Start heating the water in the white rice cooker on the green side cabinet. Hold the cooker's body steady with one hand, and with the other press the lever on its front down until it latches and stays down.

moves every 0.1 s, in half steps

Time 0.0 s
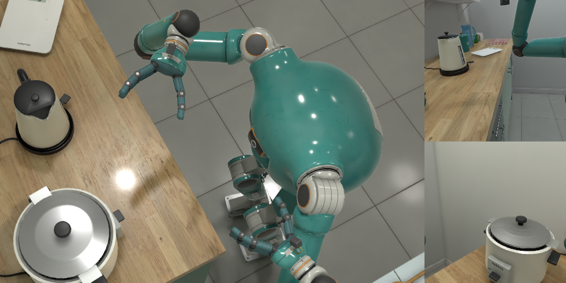C565 R496841428468508406406489531126t500425646i512574647m488574647e491901510 L564875369436508576577513563126t500575645i512426647m488426647e595944331

Rt500501500i500499500m500499500 Lt500499500i500501500m500501500
R496504495503500499500t500509500i500491500m500491500 L493504501495496497500t500491500i500509500m500509500
R487510490508500498500t500512500i500488500m500488500 L478512502487492495500t500488500i500512500m500512500
R476520482515502497500t500511499i500489499m500489499 L456522505481488494500t500489500i500511500m500511500e522488485
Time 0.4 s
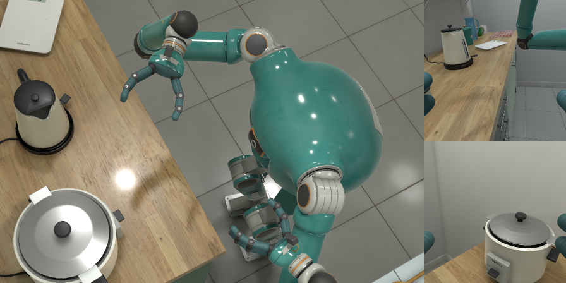C565 R494842427468512406405489531111t500435646i512563647m488563647e491901510 L560877369433514573574515565111t500565646i512436647m488436647e596943330

R464530473521502496500t500508499i500490499m500490499 L433530509475484491500t500492500i500511500m500511500e531484481
R457536467522502494500t500506500i500496500m500496500 L418532512472482489500t500494500i500511500m500511500e514472476
R450540466522502494500t500501501 L410526514470480488500t500494500i500511500m500511500e491458472
R450542463522502494500t500505502i500491501m500491501 L404520515470480488500t500494500i500504500m500504500
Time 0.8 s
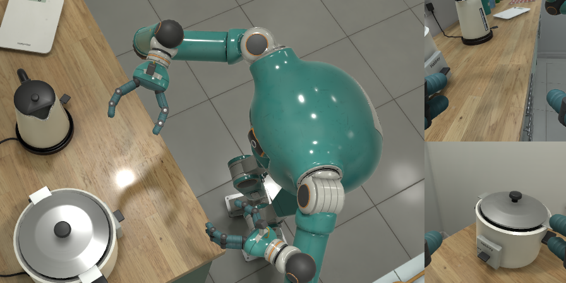C565 R484851419468529410405488530100t500441646i512557647m488557647e490898508 L542884372427535559567523570090t500557646i512449647m488449647e598937325

R450540466524502495500t500499500i500497500m500497500 L403514522471480491500t500493500i500504500m500504500
R451540466524502495500t500502499 L403510526471480491500t500497500i500500499m500500499
R453540465521502496500t500512500i500492500m500492500 L403506531470480488500t500494501i500509500m500509500
R454540463521504496500t500502500i500502500m500502500 L406506533472480489500t500499500i500502500m500502500e441388474
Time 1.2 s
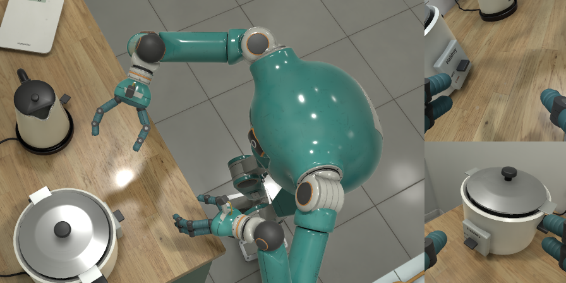C565 R474861412468545417405486529085t500448646i512550647m488550647e490895504 L521887377424553538560534572080t500551646i512454647m488454647e590917316

R456540464521504496500 L413508534473482492500t500499499i500502500m500502500e429398492
R458540465519502495500t500495499 L416512536473482492500t500487499i500509500m500509500e414410511
R460540464519502495500 L419518539474480490500t500498499i500498500m500498500e396430531
R463540463521502496500 L423524544474482490500e387452551
